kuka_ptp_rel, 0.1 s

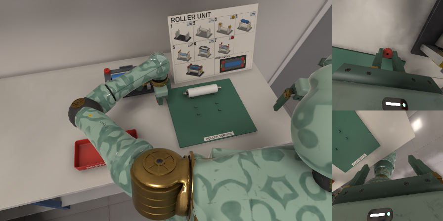R joints 108 49 -87 132 -115 115 -130, 350 -177 1067, 0 0 -100, -9 -100 0, 110. L joints 68 53 -70 102 110 -111 10, 471 284 902, -2 0 -100, 96 29 -2, 25. Torso joints 329. Base. Camera -5 225 1584, 52 3 -85, 7 -100 0

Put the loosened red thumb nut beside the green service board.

L: PTP_REL {A1 -0.81, A2 -0.16, A3 0.02, A4 -0.38, A5 -1.06, A6 0.86, A7 -0.65}
L: GRIP(0.0)
